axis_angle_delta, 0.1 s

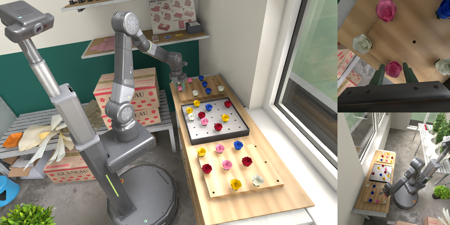R 520 51 62, 11 3 -99, 26 -97 0, 46. Base. Camera -156 -852 751, 41 67 -62, 79 -60 -12

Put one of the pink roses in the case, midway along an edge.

position: 0.0 0.0 -0.5; rotation: -0.14 0.96 -0.25 0.1; gripper: 4.3
base: 0.0 0.0 0.0
